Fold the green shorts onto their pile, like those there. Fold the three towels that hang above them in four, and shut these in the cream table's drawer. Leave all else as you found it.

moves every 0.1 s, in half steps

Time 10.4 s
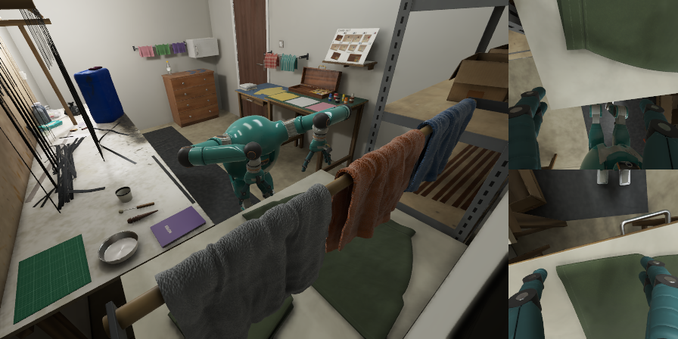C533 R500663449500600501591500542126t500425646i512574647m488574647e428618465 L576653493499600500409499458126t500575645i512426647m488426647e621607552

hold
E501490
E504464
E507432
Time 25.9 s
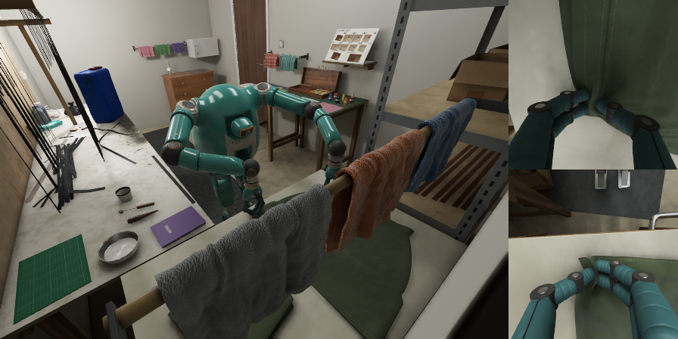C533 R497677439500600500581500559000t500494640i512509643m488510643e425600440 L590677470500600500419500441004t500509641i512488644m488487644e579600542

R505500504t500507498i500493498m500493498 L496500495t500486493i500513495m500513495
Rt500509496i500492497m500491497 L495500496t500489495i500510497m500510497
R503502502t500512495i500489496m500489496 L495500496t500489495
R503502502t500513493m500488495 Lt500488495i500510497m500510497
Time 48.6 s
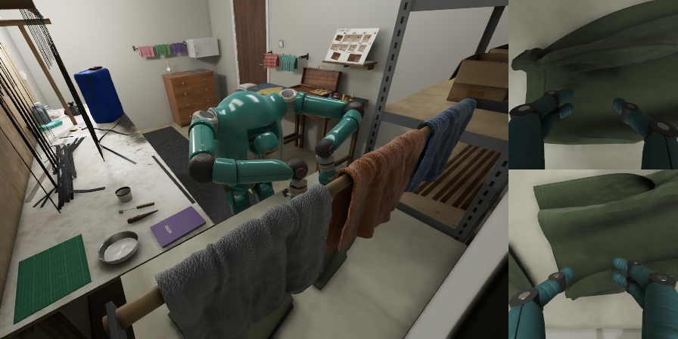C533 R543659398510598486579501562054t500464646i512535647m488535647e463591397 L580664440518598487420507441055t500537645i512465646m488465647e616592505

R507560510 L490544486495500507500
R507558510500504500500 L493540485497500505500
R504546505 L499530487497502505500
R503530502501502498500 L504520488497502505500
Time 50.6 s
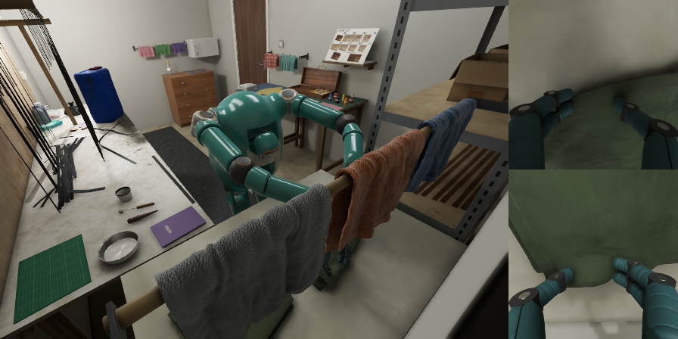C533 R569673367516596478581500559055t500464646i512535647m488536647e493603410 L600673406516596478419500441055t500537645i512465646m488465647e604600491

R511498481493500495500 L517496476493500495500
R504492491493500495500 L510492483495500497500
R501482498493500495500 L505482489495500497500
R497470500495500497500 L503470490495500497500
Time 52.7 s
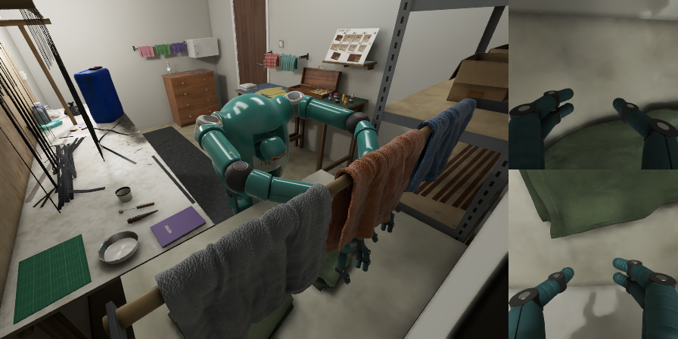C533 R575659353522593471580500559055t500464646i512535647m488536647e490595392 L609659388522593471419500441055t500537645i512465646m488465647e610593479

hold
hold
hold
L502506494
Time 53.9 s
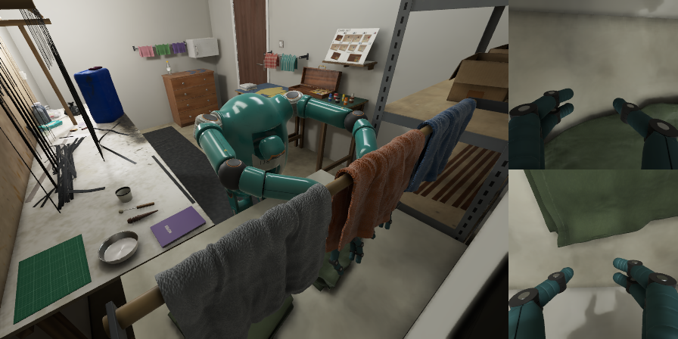C533 R571657359521593472580500560055t500463646i512536647m488536647e486593391 L608658390521593471419500441055t500537645i512465646m488465647e610593480

R451492551506496505500 L493500510505500504500
R444490561507496507500t500499500i500501500m500501500 L491500509505500504500t500501500i500499500m500499500
R442490567509496509500 L489500509506500505500
R444490568510496507500 L487500508506500505500
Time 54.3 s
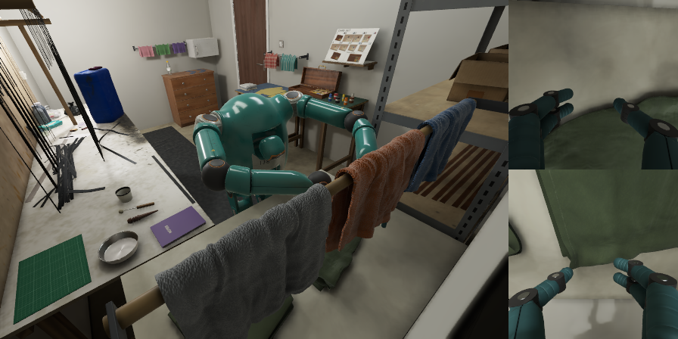C533 R559655373517596477578501563057t500463646i512536647m488536647e475591387 L606658392518595475419500441056t500537645i512464646m488464647e610593480

R447492563510496507500 L489500509506500505500t500501500i500499500m500499500
R449494560509496509500 L489500509506502505500
R455496559509494509500 L487500508506502505500
R459496554510494507500t500499500i500501500m500501500e476488495 L488500506506500505500t500501500i500499500m500499500
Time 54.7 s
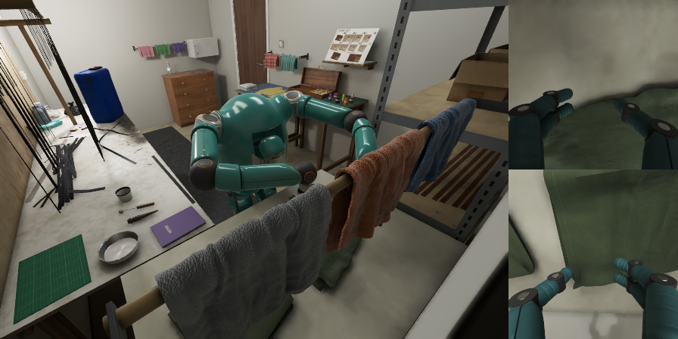C533 R548653386513598483575501566057t500462646i512536647m488536647e467589385 L603658394515597479419500442057t500538645i512464646m488464647e609592479

R462496549510496507500 L488500506506500505500
R467496545509496509500 L488500506506500505500
R471498541509496509500 L486500505505500504500
R476500537510496507500t500499500i500501500m500501500 L485500504505500504500t500501500i500499500m500499500
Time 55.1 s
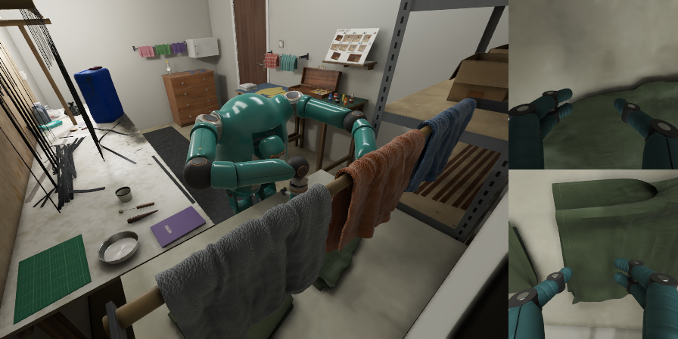C533 R540653395508599490573501568058t500462646i512537647m488537647e463587385 L600658395512598484419500441058t500538645i512463646m488463647e608592478

R481500530508496506500 L484500506506500505500
R484500525505498506500 L486500505506500505500
R490502525505498504500 L485502504505500504500
R497506528505500504500 L483504503505500504500
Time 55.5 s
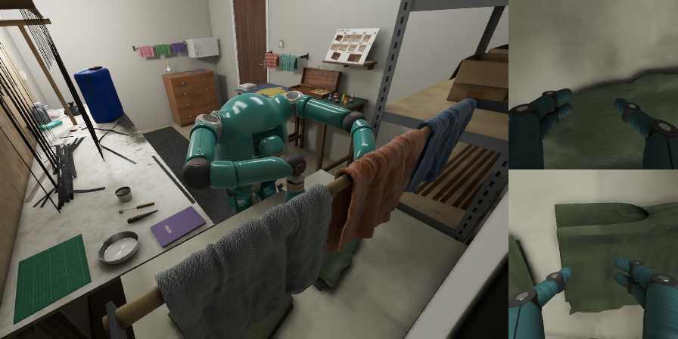C533 R537653401505600494572501569059t500461646i512538647m488538646e462588385 L597658396509599488419500441059t500539645i512463646m488463646e607593477

R502508531503500502500 L482506502505500504500
R507508535503500502500 L480508500505500504500
R513510537 L478510499506500505500
R520514537502500501500 L480510498506500505500
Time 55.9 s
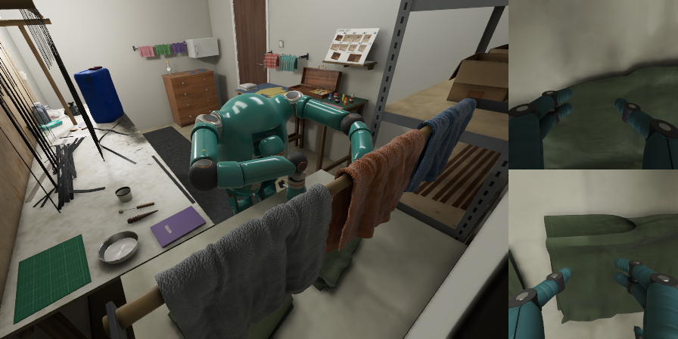C533 R539655409503600496572501569059t500461646i512538647m488538646e466589385 L592660397506600492419500442060t500539645i512463646m488463646e604594475

R525516540503500502500 L478512496505500504500
R528516540 L476512495505500504500
R532516541503500502500 L475514497505500504500
R537518541 L475514494505500504500
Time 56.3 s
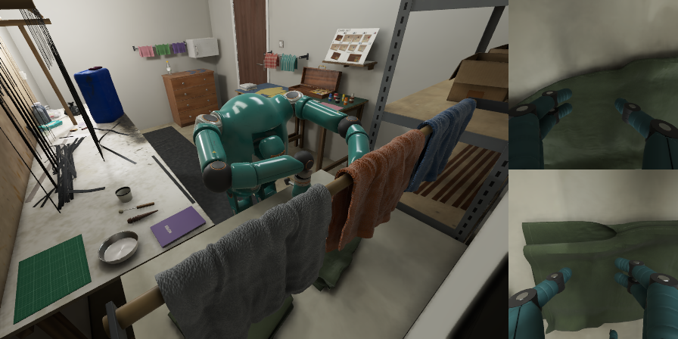C533 R545659418501600498572501569059t500461646i512538647m488538646e476593387 L587663396503600496419500442060t500539645i512463646m488463646e601595472

R540520541502500501500 L475516494505500504500
R539520538502500501500e548510520 L475516494505500504500
R537518531503500500500e542508518 L477514494503500502500
R531514525503500500500 L482510494503500502500
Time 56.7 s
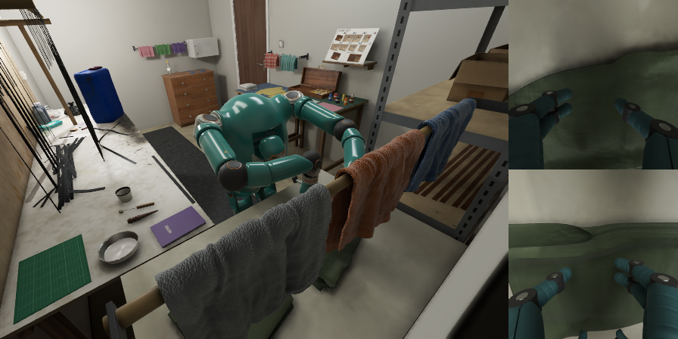C533 R553663425500600500572500569059t500461646i512538647m488538646e486595391 L582666394501600499419500442060t500539645i512463646m488463646e596597468

R520512517 L488508496
R513506509 L494502498
R505504504500500500500 L498500499
R502502501
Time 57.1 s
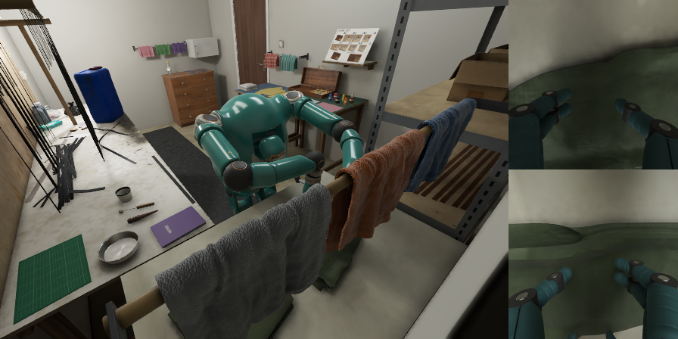C533 R556664427500600500572500569059t500461646i512538647m488538646e490597393 L580667394500600500419500442060t500539645i512463646m488463646e594598467

hold
hold
R500516500 L500512500
R500530500 L500522500
R500536500 L498526499
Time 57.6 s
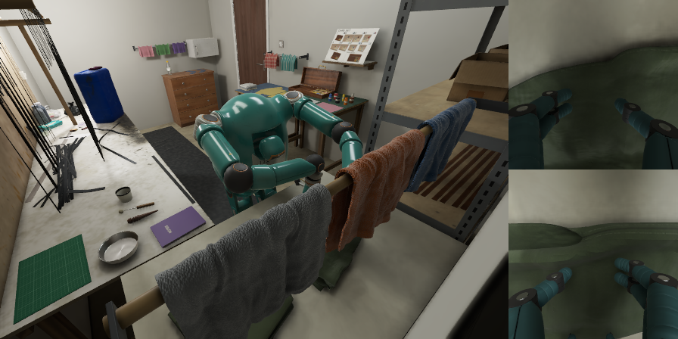C533 R556668427500600500572500569059t500461646i512538647m488538646e490599393 L580670394500600500419500441060t500539645i512463646m488463646e593599467

R500530500 L498522499
R499528502 L497520500
R500524503 L500520500
R502520501 L500518500
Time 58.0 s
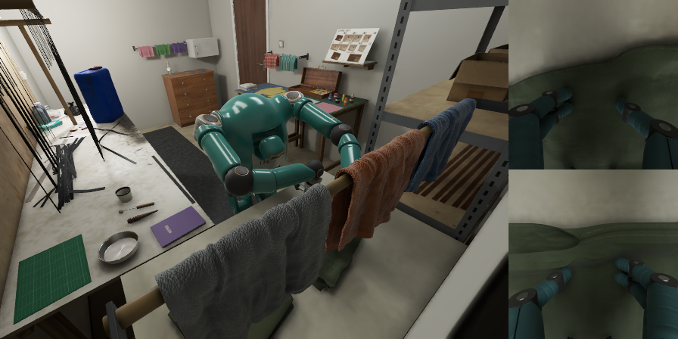C533 R556674428500600500572500569059t500461646i512538647m488538646e490602394 L580674394500600500419500441060t500539645i512463646m488463646e592602467

R501516498 L500516500
R498512499 L500512500
R498510499 L500510500
R498508499
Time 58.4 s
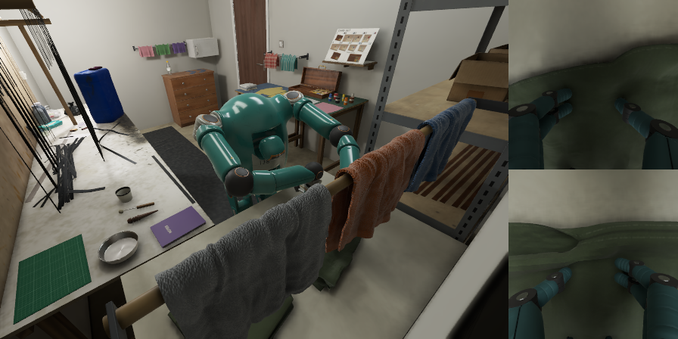C533 R556676428501600500572499569059t500461646i512538646m488538646e490603394 L580676394500600500419500442060t500539645i512462646m488462646e592603467

L500506500
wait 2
Rt500503499i500498500m500498500 Lt500497500i500502500m500502500
Rt500510499i500493500m500493500 Lt500490499i500507500m500508500
Rt500516497i500489499m500488499 Lt500483497i500513498m500513498
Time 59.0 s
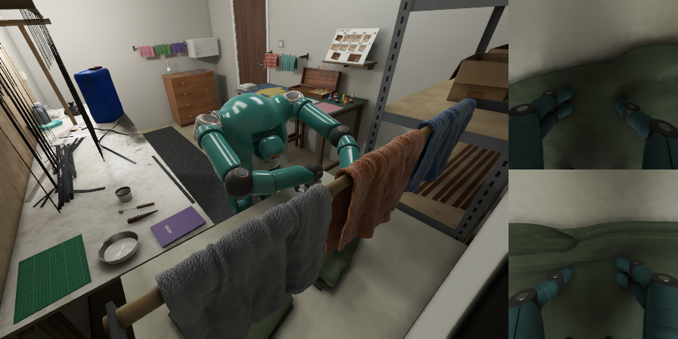C533 R556676428501600501572499569056t500463645i512537646m488537646e490604394 L580676394500600500419500442057t500537645i512463646m488463646e591603467

Rt500515498i500488499m500488499 Lt500483497i500514498m500514498
Rt500513497i500488498m500488498 Lt500486497i500513498m500513498
Rt500506499i500492499m500492499 Lt500493500i500507500m500508500
Rt500502500i500496500m500496500 Lt500498500m500504500
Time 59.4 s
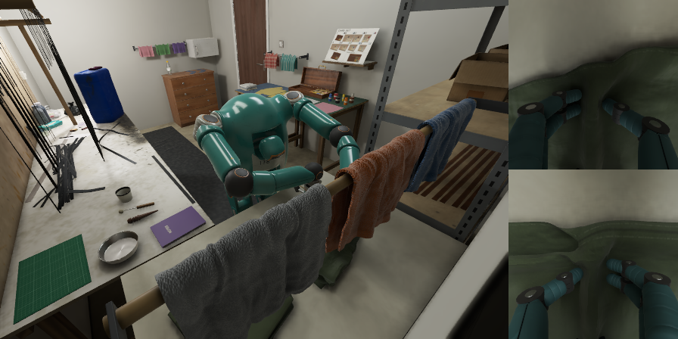C533 R556676428501600501572499569030t500478643i512525644m488525645e490604394 L580677394500600500419500442027t500520642i512477644m488477644e591603467

Rt500496501i500501501m500502501 Lt500505502i500497501m500498501
Rt500491502i500506502m500506502 Lt500510503i500492502m500493502
Rt500490502i500507502m500507502 Lt500512503i500491502m500491502
Rt500491502i500508502m500508502 Lt500511502i500491502m500491502
